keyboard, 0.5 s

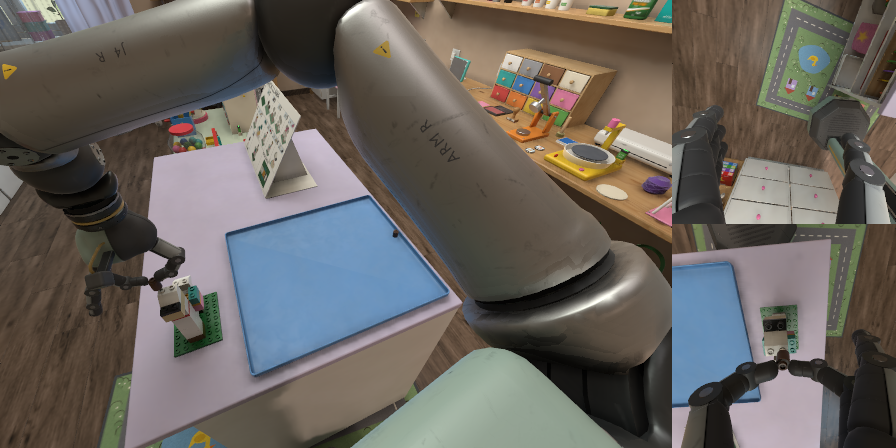R -310 394 272, -1 100 0, -92 -1 -39, 9, tips 0 -15 129, 23 81 144, 0 12 131, -23 88 140. L -664 344 -59, 0 100 0, 85 0 52, 126, tips 0 76 145, 23 -74 147, 0 -74 147, -23 -74 147. Base. Head -32 43. Camera 594, 0 69 72, 100 0 0

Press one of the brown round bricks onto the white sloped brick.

R> a1 f8 w1 x9
